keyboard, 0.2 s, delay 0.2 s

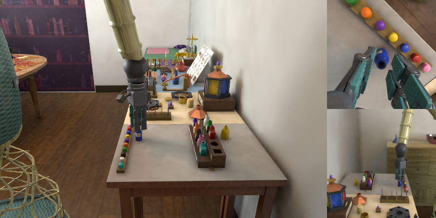R -98 423 843, 0 100 0, -43 1 90, 29. Camera 494, 0 39 92, 100 0 0

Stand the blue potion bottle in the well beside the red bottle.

> r1 x29
